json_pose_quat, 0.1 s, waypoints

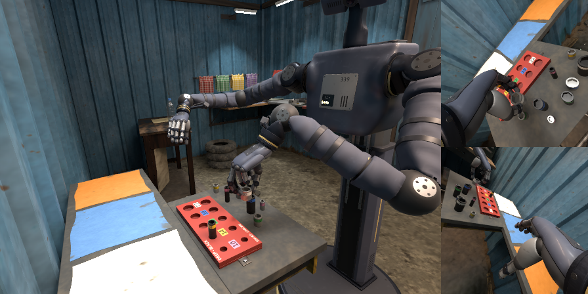R 527 -407 952, 20 28 -94, 53 77 34, 96, tips 15 -12 123, 21 106 124, 4 106 125, -13 107 122, -28 104 102. L 505 11 898, 0 0 -100, -94 35 1, 24, tips 15 -27 124, 24 -66 125, 6 -66 125, -10 -43 56, -22 -41 51. Base. Camera 850 501 1207, -46 -84 -29, -87 50 -5
{"right": {"position": [0.527, -0.407, 0.952], "rotation": [0.054, 0.294, 0.940, 0.165], "gripper": 0.096, "thumb": [0.015, -0.012, 0.123], "index": [0.021, 0.106, 0.124], "middle": [0.004, 0.106, 0.125], "ring": [-0.013, 0.107, 0.122], "little": [-0.028, 0.104, 0.102]}, "left": {"position": [0.505, 0.011, 0.898], "rotation": [0.001, 0.570, -0.822, -0.002], "gripper": 0.024, "thumb": [0.015, -0.027, 0.124], "index": [0.024, -0.066, 0.125], "middle": [0.006, -0.066, 0.125], "ring": [-0.010, -0.043, 0.056], "little": [-0.022, -0.041, 0.051]}, "base": [0.000, 0.000, 0.000]}

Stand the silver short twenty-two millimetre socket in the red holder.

{"left": {"position": [0.526, -0.027, 0.898], "rotation": [0.000, 0.570, -0.821, 0.000], "gripper": 0.009, "thumb": [0.017, -0.045, 0.119], "index": [0.022, -0.056, 0.122], "middle": [0.006, -0.058, 0.122]}, "base": [0.000, 0.000, 0.001]}
